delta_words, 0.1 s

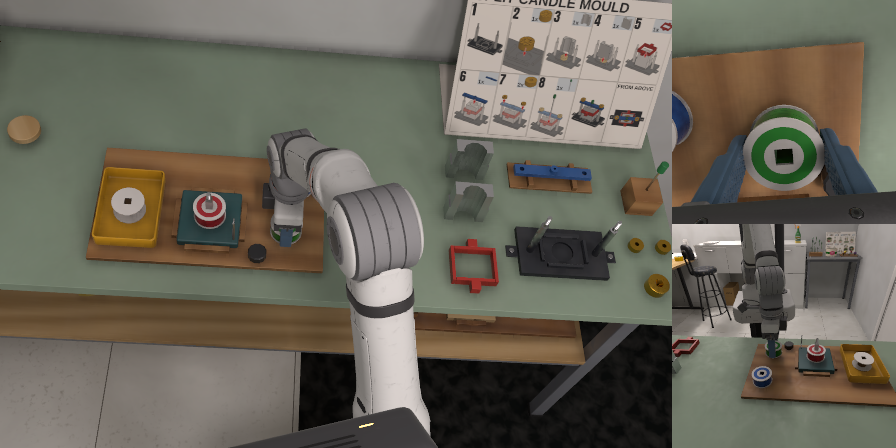R 41 1237 733, 0 100 1, 0 1 -100, 56. Camera 2084, 9 85 51, 99 -11 0

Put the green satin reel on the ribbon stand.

R left 8 up 49 away 2 tipaway 0 close 3
